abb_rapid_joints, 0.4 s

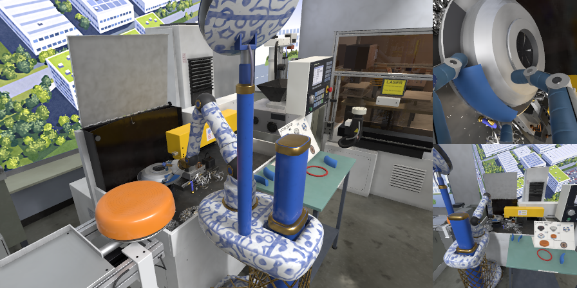R joints 19 41 10 127 -8 -42 55, 610 -64 216, 82 -1 -57, 27 -87 40, 78, tips 0 -62 146, 16 9 141, -51 34 145. Torso joints 558. Base. Camera -487 817 947, 59 -72 -38, -78 -62 -4
MoveAbsJ [18.8,41.4,9.6,127.2,-8.1,-42.4,54.9], vmax, fine, tool0;
g_MoveTo 78.1;
Set_thumb [0.0,-62.2,146.0];
Set_index [15.8,8.8,141.0];
Set_middle [-50.7,33.7,145.3];
Set_torso [558.3];
Set_base [0.0,0.0,0.0];

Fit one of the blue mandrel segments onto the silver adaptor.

MoveAbsJ [27.2,42.7,12.1,124.6,-25.4,-39.7,58.7], vmax, fine, tool0;
g_MoveTo 63.0;
Set_thumb [1.0,-36.4,145.8];
Set_index [16.1,8.9,141.2];
Set_middle [-25.2,-2.3,140.3];
